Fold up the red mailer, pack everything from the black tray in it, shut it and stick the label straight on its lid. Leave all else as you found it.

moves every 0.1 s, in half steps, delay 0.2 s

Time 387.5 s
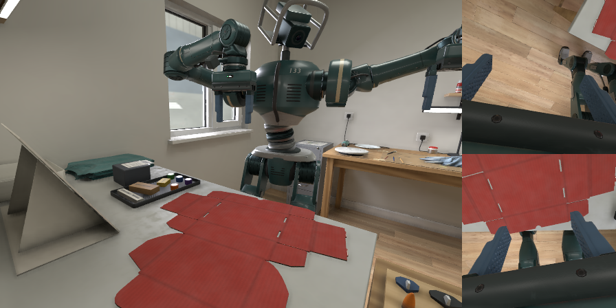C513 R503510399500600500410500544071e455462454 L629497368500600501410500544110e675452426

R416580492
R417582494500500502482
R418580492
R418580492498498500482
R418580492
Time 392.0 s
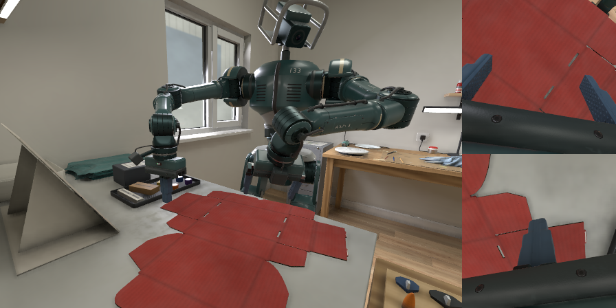C513 R458565396500600500410500543000e444489466 L529554387495588546599509492110e604496386

L482500500485534494500e448470504
L486500500487528496500e460478505
L490500499492520497500e474486505
L494500499496512499500e486492504
L498500498498506498500
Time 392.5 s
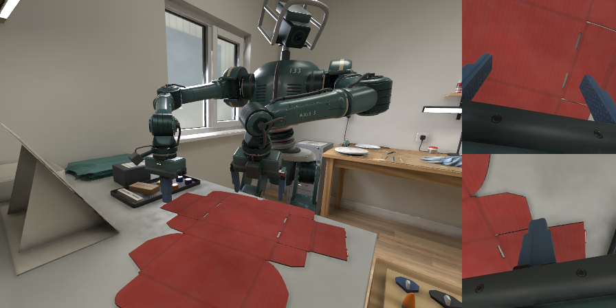C513 R458565396500600500410500544000e444489466 L523555388513594533591501460110e589489386

hold
hold
R500504500 L500504500500498500493
R500530500 L502530502
R502558500 L504562503500500500490
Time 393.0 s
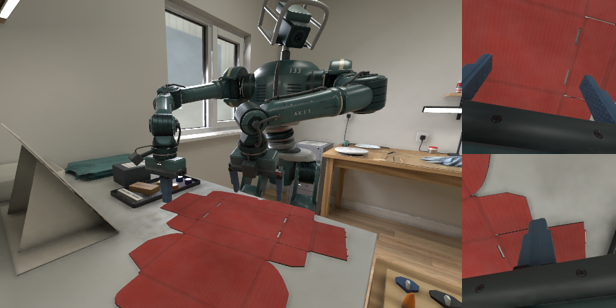C513 R458565396500600500410500543000e444489466 L523555387515594531590500456110e587488387

R502562500 L507584505
R502546498 L506588503e496540515
R502530500 L504572501e490532513
R504522500 L500552500498500502500e489522509
R508512497 L500536500
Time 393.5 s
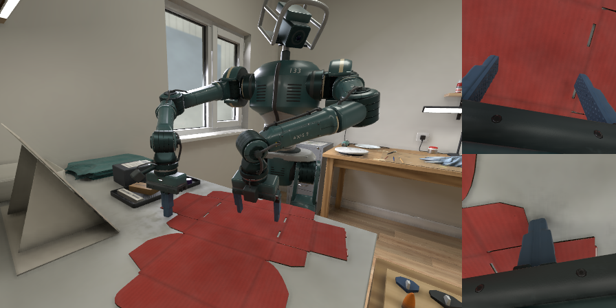C513 R458577395500600500410500544000e447495465 L524572388515594531590500456096e586496389

R511504495 L500526500
R511504495 L500522500
R505502495
R505502495499500494500
R505500495497500488500
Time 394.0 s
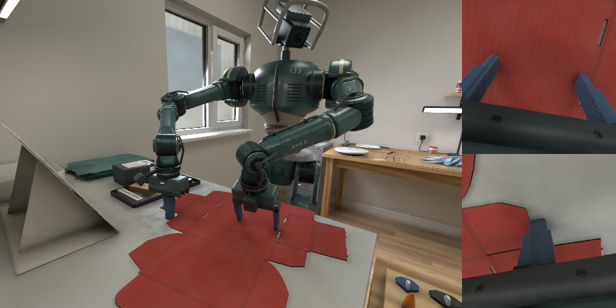C513 R459578395499600500410499544000e449496464 L524577388515594530590500456096e584499391

R505496495492500483500
R505490495489500477500
R507488493488500471500
R509486493486500469500
R511484493487500473500
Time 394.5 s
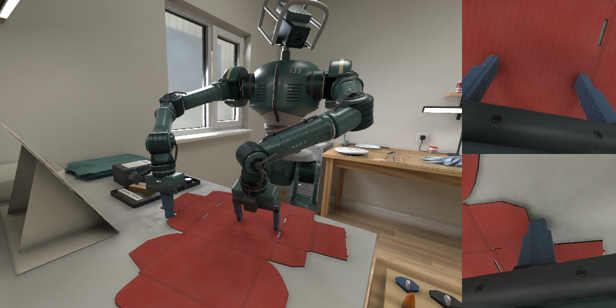C513 R459577395512599494411513544000e446497467 L524577388515594531590500456096e584499391

R515480490489500479500
R521480487494498487500
R528478484497498490500
R536480481
R546482478
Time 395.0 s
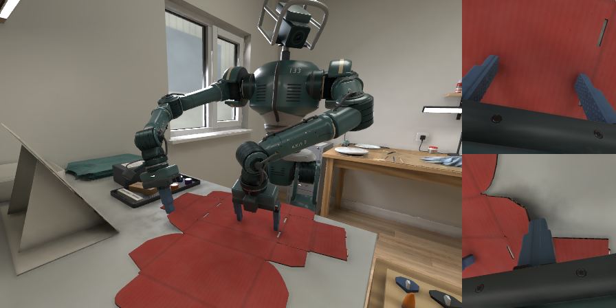C513 R461572395528595486415531542000e443498473 L524577388515594530590500456096e584499391

R555484473
R545484476500500498500
R542486479
R542492479
R543498476
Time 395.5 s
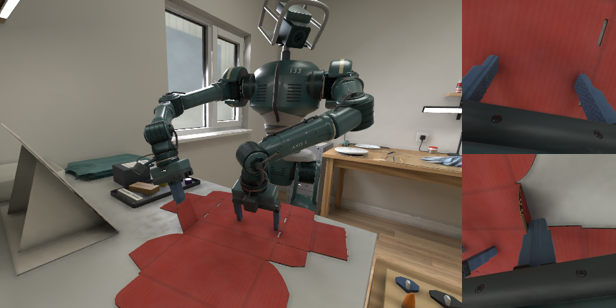C513 R471567390530594485415534541000e445497469 L524577388515594531590500457096e584499391

R543506476
R541514477
R541522477
R538530479
R530536482
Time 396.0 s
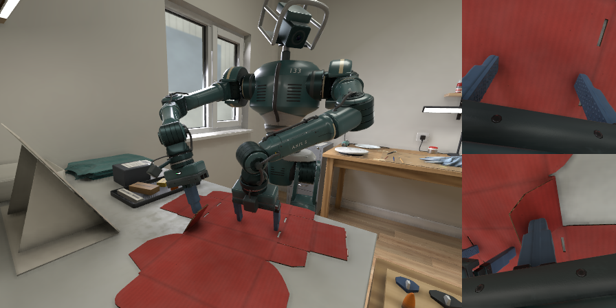C513 R482568384530594485415534541000e450498463 L524577388515594531590500457096e584499391

R519536488
R511532493
R505520495
hold
hold
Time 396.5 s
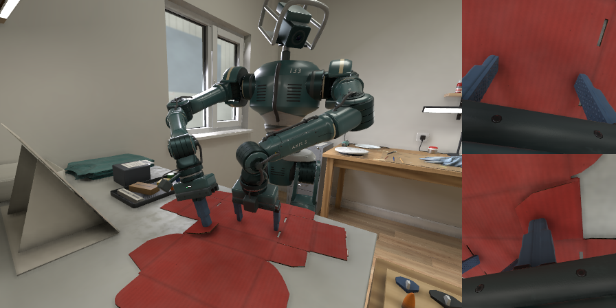C513 R489576381530594485415534541000e456502458 L524577388515594530590500457096e584499391

R498502498
R488488503503500508500
R475470509508500517500
R464448515513500525500
R460434517516500530500
R462426515516500532500
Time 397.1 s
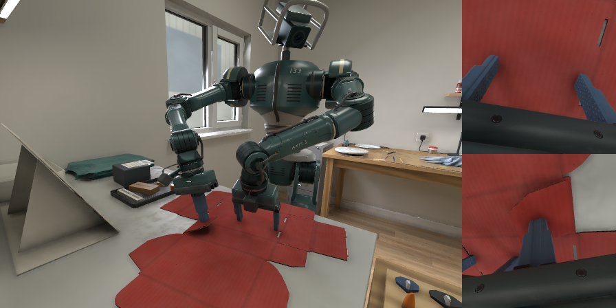C513 R485571383523597489413525542000e455499458 L524577388515594531590500457096e584499391

R468428520516502530500 L500520500
R495454557511510521500 L500516500
R520484598505518507500 L500510498
R535502623502524500500e444488565 L495510489
R542502624502526498500 L490510481
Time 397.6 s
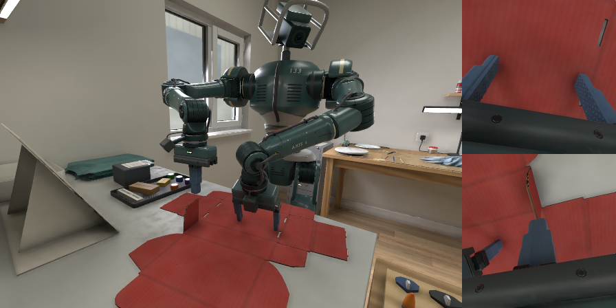C513 R480555393499600499412500548000e451486457 L524577388515594531590500457096e584499391

R557506614502532500500 L492516483
R571512600502540500500 L497520488
R592516573502562498500 L499522494
R604520545502584498500
R616524526502594498500
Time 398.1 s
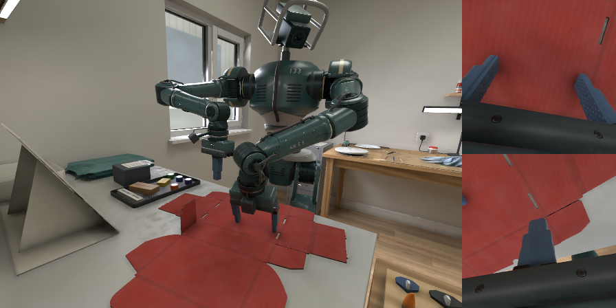C513 R495556422499600499431500572000e441485470 L523577386515594531590500456096e581499392

R623524517502596498500
R627524512502598498500
R622524511500596498500
R604520509500580498500
R577516506500562498500
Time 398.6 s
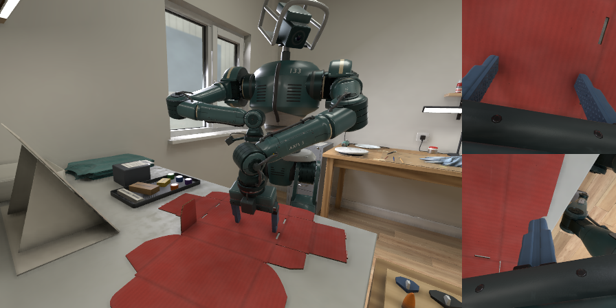C513 R527562429500600500508500600000e455497457 L523577386515594531590500456096e581499392

R543508503500536498500
R514504498
hold
hold
hold
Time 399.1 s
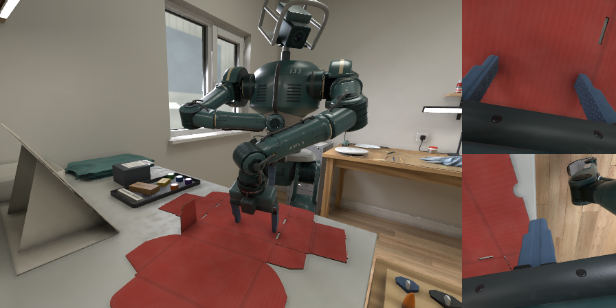C513 R540565430500600499544500590000e469506450 L523577386515594531590500456096e581499392

hold
R498502496
hold
R497504494
R498502496
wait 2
R497534494
R495562491
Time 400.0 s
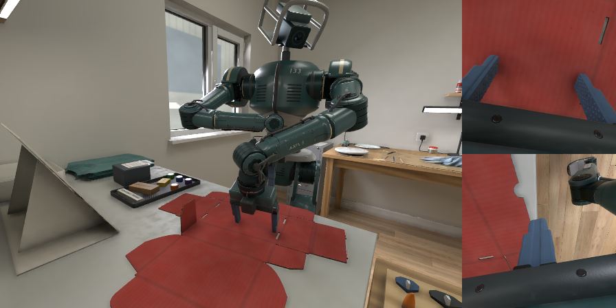C513 R540565430500600500544500590000e468506450 L523577386515594531590500456096e581499392

R495564491502500500500
R497546492
R497532494
R498522496
R495514491
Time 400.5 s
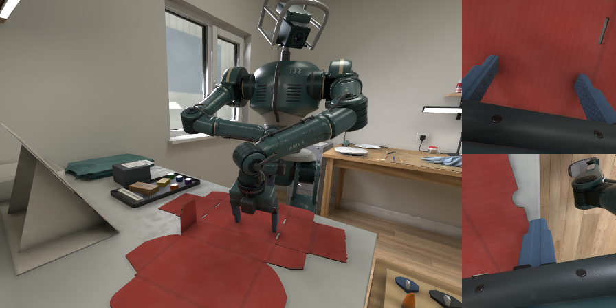C513 R539576429500600500544500590000e470510452 L523577386515594531590500456096e581499392

R494506487
R494502485
R497500490
R497500492494500503500
R497500492491500505500
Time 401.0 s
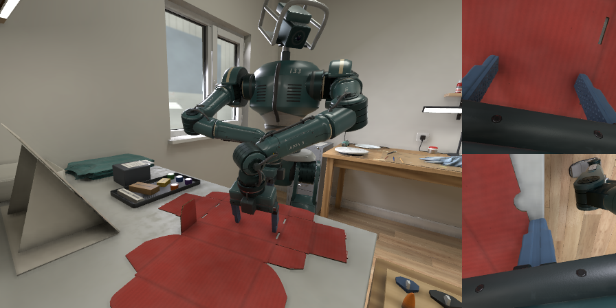C513 R539579428500600501544499590000e470511452 L523577386515594531590500456096e581499392

R497494494483500508500
R497490492477502511500
R497488492473502513500
R495486491471500514500
R495484489467500514500
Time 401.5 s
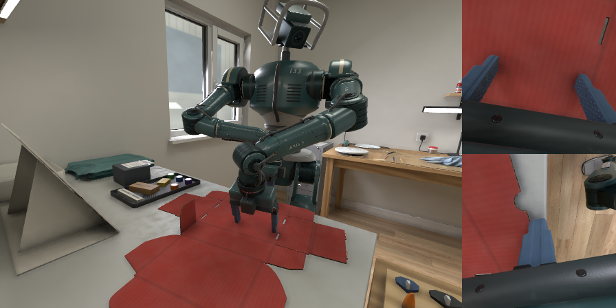C513 R539578427495599490544511589000e471511452 L522577386515594531590500456096e581499392

R492480483468500516500
R489478477473500513500
R486476471481500508500
R483478464489502505500
R479478458 L506522503502500500500
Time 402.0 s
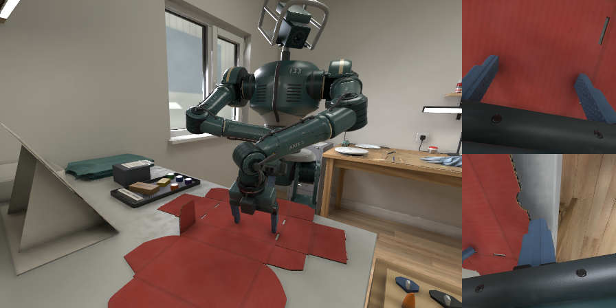C513 R538574425483592466540538583000e474509449 L522577385515594530590500456096e581499392

R479482460
R481482460
R481486458
R481492458
R480498456
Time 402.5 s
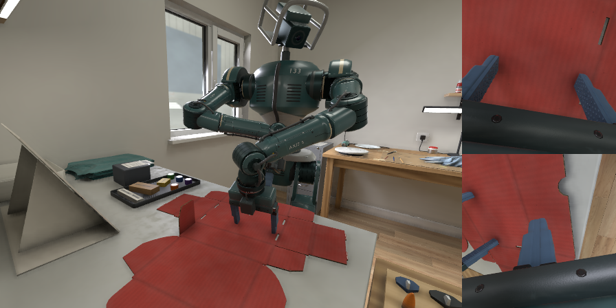C513 R533568416480590461540544581000e472504448 L522577385515594530590500456096e581499392

R478504454
R478514454
R481520458
R487516473
L507520505
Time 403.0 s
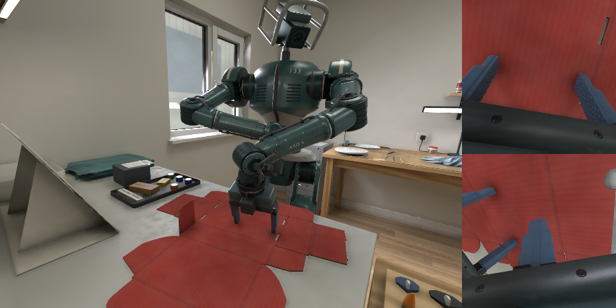C513 R528568405480590461540544581000e469502448 L522577385515594530590500456096e581499392

hold
R502498502502500498500
R506482513519500492500
R511460525538500483500
R514438529553500475500
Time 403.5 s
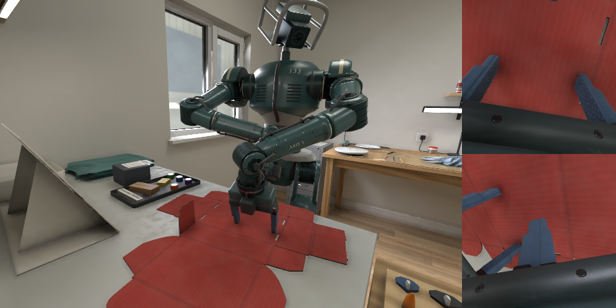C513 R526570402481590462540543581000e469502448 L522577385514594530590500456096e581499392

R510430533557494473500
R480448549540462483500
R446476565517428494500
R425492574504410500500
R420496572500406502500
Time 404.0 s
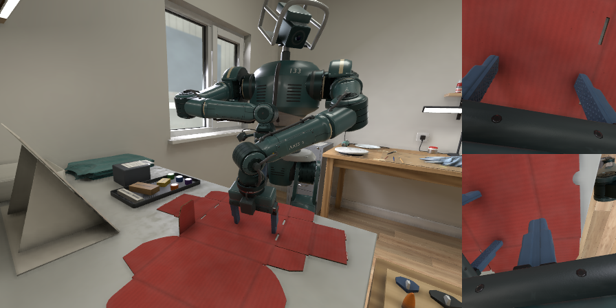C513 R527556411499600499535501594000e464495449 L522577385514594530590500456096e581499392

R418500569500406502500
R415504565500406500500
R411508561502406500500
R412510555500408502500
R421510546500420502500
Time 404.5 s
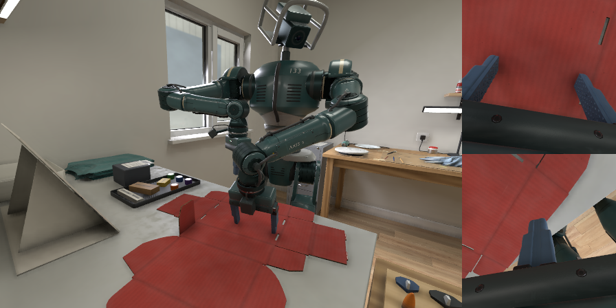C513 R507554430500600500454500589000e443489468 L522577385514594530590500456096e581499392

R436508536502436502500
R464504519502462500500e485486538
Re495490511
hold
R500502498
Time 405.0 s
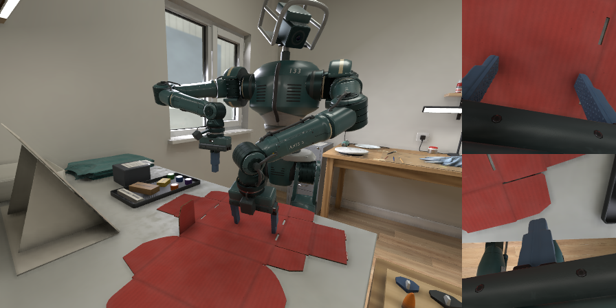C513 R489556441500600500411500545000e433484487 L522577385514594530590500456096e581499392

R502500498500504502500
R519492494500526500500
R541484487500550500500
R564488482500566500500
R582496476500574500500
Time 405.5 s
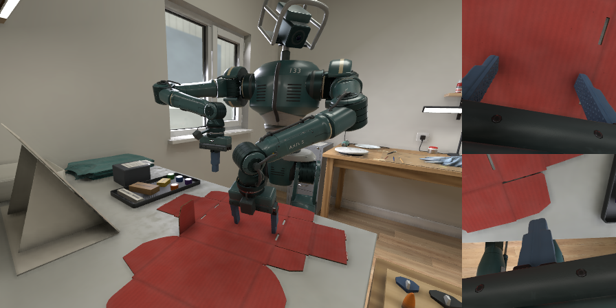C513 R491555441500600500414500550000e434484485 L522577385514594530590500456096e581499392

R590500475502578500500
R590500475500578498500e555524421
R590502475500578498500
R590502475500578500500
R590502475500580500500
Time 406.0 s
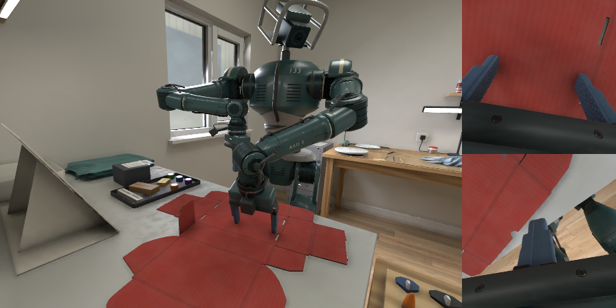C513 R511554435500600500462500593000e444490466 L522577385514594530590500456096e581499392

R585502473500578498500
R576516476500570498500
R562532482500558498500
R537548489500534500500
R517560494500514500500
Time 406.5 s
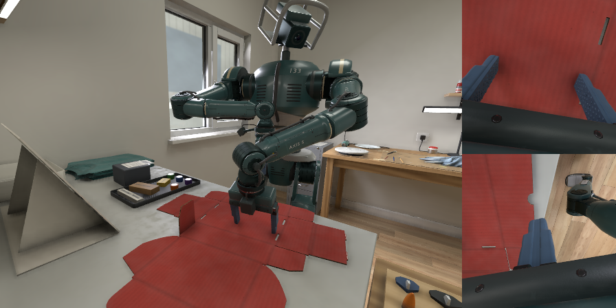C513 R534555429500600500530500596000e463498451 L522577385514594530590500456096e581499392

R503570496
R499574494
R497562494
R500546496
R500532496
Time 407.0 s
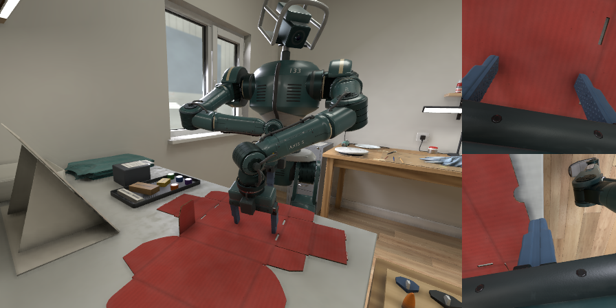C513 R539571427500600501545500590000e469507451 L522577385514594530590500456096e581499392

R500524496
R495514491
R494504487
hold
R495502491498500500500
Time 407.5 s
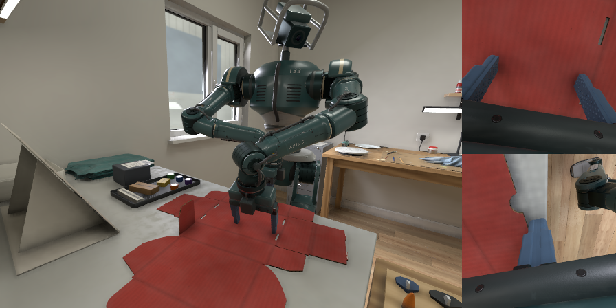C513 R539579427500600501544499590000e470510452 L522577385514594530590500456096e581499392

R497500492494500501500
R497498492488500503500
R497494490483500508500
R497490492479500511500
R495488493473500513500
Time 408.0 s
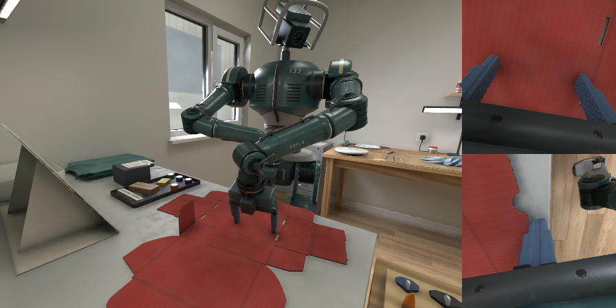C513 R538579426499600497544503590000e470510452 L522577385514594529590500456096e581499392

R495486491469500514500
R495484489468502516500
R492480485468502516500
R489478479473500513500
R486478471481500508500
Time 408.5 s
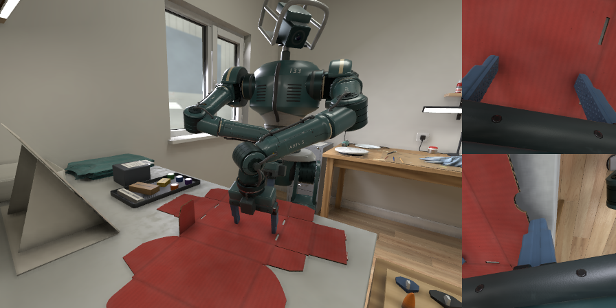C513 R538576425487596474542529586000e472509450 L522577385514594530590500456096e581499392

R481478464489502505500
R478478456
R473480449
R471484445
R473488449
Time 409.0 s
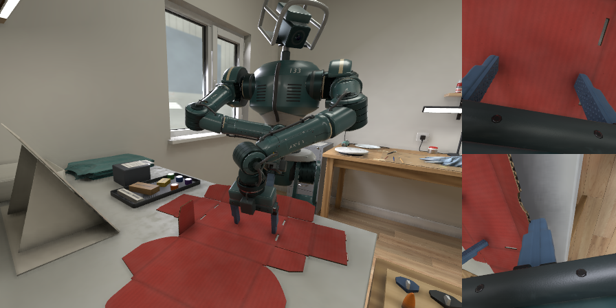C513 R536570421481591462539543582000e473506448 L522577385514595529590500456096e581499392

R474492451
R473498449
R473508449
R474516451
R474522455
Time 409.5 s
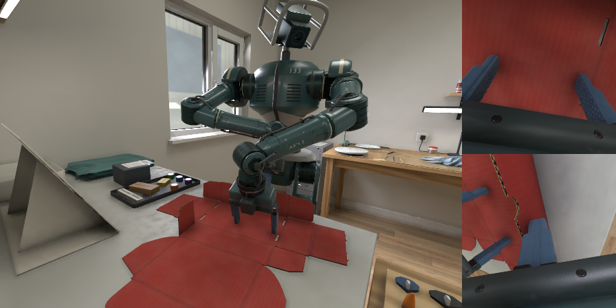C513 R530567409481590461539543581000e470501447 L522577385514595529590500456096e581499392

R482518470
R490508485
hold
R496496497502500500500
R501480508517500492500
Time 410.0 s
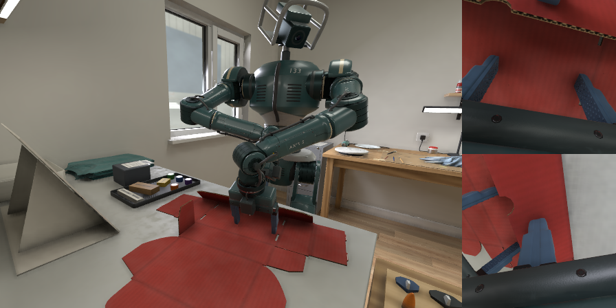C513 R526570401481590461540543581000e469501448 L522577385514595529590500456096e581499392

R506460519536502483500
R509438527553502475500
R506428532557494475500
R478444547540462485500
R446474567517428494500
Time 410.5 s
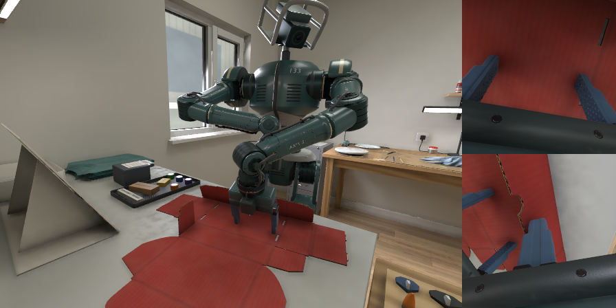C513 R528563405491598483544519588000e467497447 L522577385514595529590500456096e581499392

R427490576504410498500
R423496574500406500500
R420498568500406502500
R415502565502406502500
R411506559502406500500
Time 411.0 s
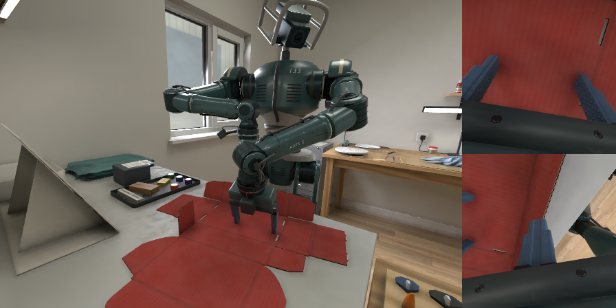C513 R515554421500600499486501599000e451491459 L522577385514595529590500456096e581499392

R410510556502408500500
R421510546500420502500
R438506536500436502500
R464504521502462500500
R487502506502486500500
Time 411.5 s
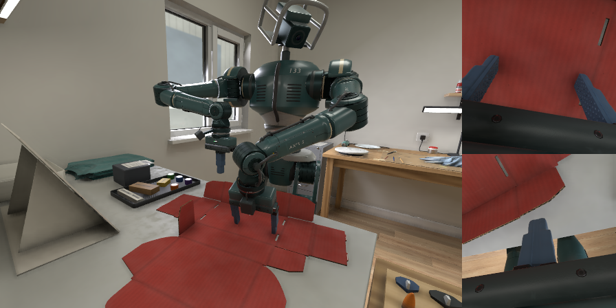C513 R493556437500600500419500558000e435485481 L522577385514595529590500456096e581499392

hold
hold
hold
hold
R502500500
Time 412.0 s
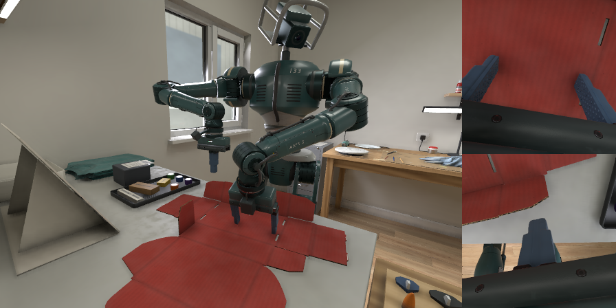C513 R489556440500600500410500544000e433484486 L522577385514595529590500456096e581499392

hold
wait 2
R500544498
R502584498
R500598500e512540486
R497582492
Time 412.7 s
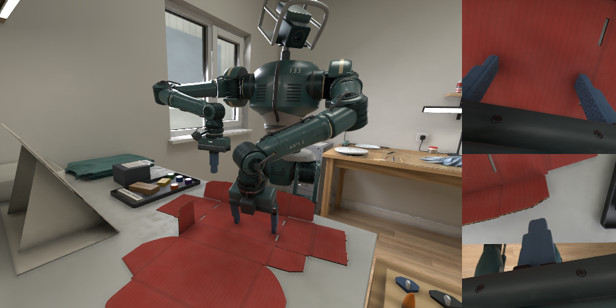C513 R489559440500600500410500544000e434485486 L522577385514595529590500456096e581499392

R484548468
R471518443
R471502425
R480500420
R499500424
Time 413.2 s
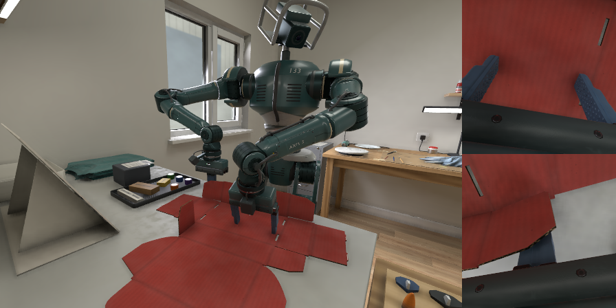C513 R486576434500600501410500544000e437492481 L522577385514595529590500456096e581499392

R516500434498500498500
R532500446495500493500
R541500457492500487500
R547500470492500483500
R552502479492500481500
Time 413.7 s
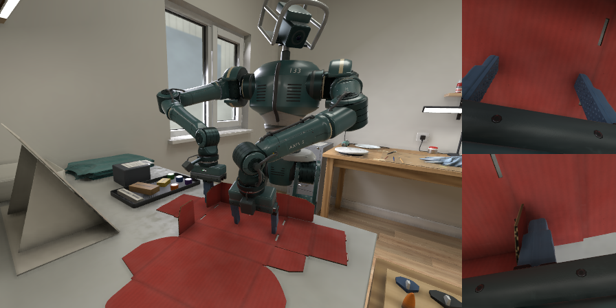C513 R487576416502600499410502544000e443494471 L522577385514595529590500456096e581499392

R551502492492500483500
R551500502492500485500
R546500510495500491500
R536502516
R524502511500500498500
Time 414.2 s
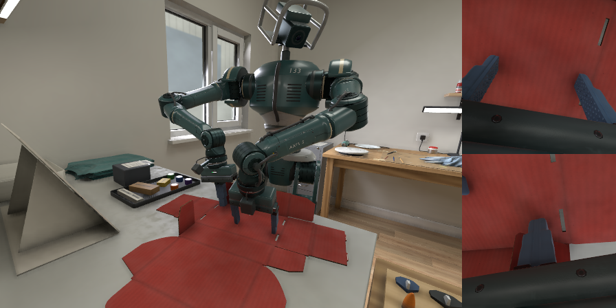C513 R500576412517598492412519543000e444497470 L522577385514594529590500456096e581499392

hold
hold
R498500498
R481500494502500504500
R460496489505500507500
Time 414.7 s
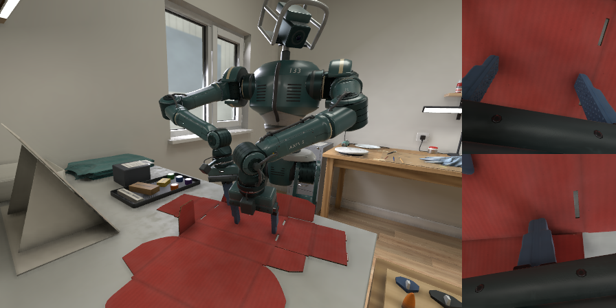C513 R505576414518598490412521543000e445498470 L522577385515594529590500456096e581499392

R442482489507500511500
R437464494508500513500
R448444500508500515500
R463428507506500515500
R477420507506500515500e491446495
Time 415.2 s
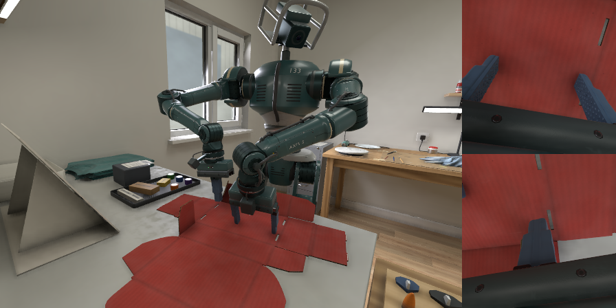C513 R493570413510599495411511544000e443494470 L522577385515594529590500456096e581499392

R485424508508500513500
R495452505
hold
hold
hold
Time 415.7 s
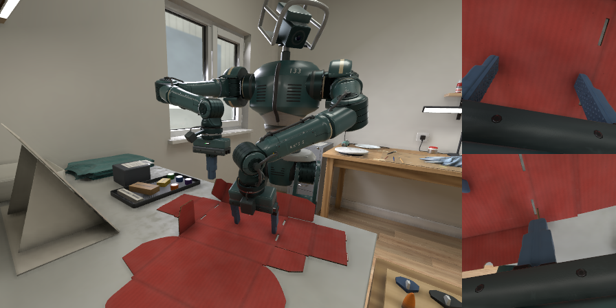C513 R489553415500600500410500544000e441483470 L522577385514594529590500456096e581499392

hold
L502486504496500502489
L502454500489500505476
R500500498500500502500 L503426496483498510500
R500498498500500502512 L514422498483498510476e557446471
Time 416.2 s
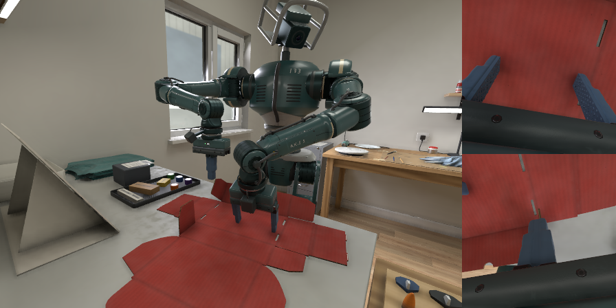C513 R489554414500600500410500544000e441483470 L522575385514595527590500456088e582498391

R507502489 L533436508483500508500e567448473
R515506478500500500521 L551454518483500508481
R521506471 L568464526483500508500
R520504469500500500517 L574468529483500508483
R520506469 L577476535485502506500
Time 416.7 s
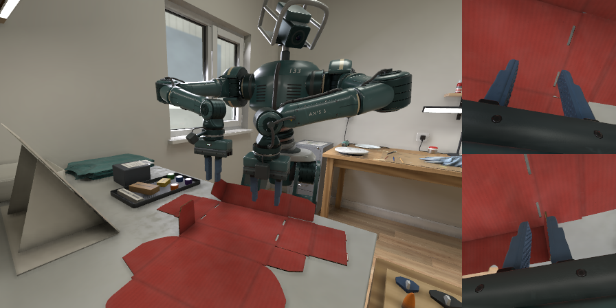C513 R491554411500600500410500544025e443483467 L530559387505599511590500457047e599486384

R521506471500500500517 L575482537489502505484
R521506471 L574490541494500503500
R521506471498500500516 L574498545498500500485e568490510
R519510473 L574502547
R517514476500500500512 L572502547502500500488
